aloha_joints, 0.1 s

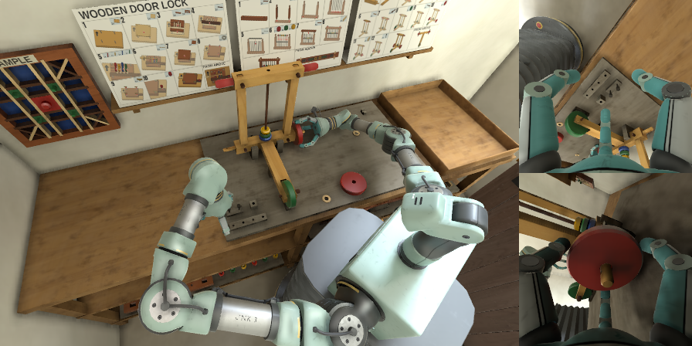R joints 60 53 -77 50 -27 82 -124, 615 -330 885, 42 90 -8, -17 -1 -98, 110, tips 0 -64 147, 54 31 147, -54 31 147. L joints 110 45 -93 105 147 -120 -33, 469 228 1019, 0 0 -100, 71 71 0, 84, tips 0 51 147, 43 -25 147, -43 -25 147. Torso joints 295. Base. Camera 136 379 1780, 40 -39 -83, -68 -73 2
[1.916, 0.788, -1.617, 1.834, 2.563, -2.089, -0.585, 0.59, 0.000, 0.051, 0.147, 0.043, -0.025, 0.147, -0.043, -0.025, 0.147, 1.047, 0.927, -1.336, 0.865, -0.477, 1.424, -2.166, 0.77, 0.000, -0.064, 0.147, 0.054, 0.031, 0.147, -0.054, 0.031, 0.147, 0.295, 0.000, 0.000, 0.000]

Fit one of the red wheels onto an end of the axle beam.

[1.918, 0.787, -1.618, 1.832, 2.565, -2.092, -0.585, 0.84, 0.000, 0.068, 0.147, 0.059, -0.034, 0.147, -0.059, -0.034, 0.147, 1.046, 0.932, -1.336, 0.863, -0.478, 1.432, -2.170, 0.84, 0.000, -0.067, 0.147, 0.059, 0.033, 0.147, -0.059, 0.033, 0.147, 0.295, 0.000, 0.000, 0.000]
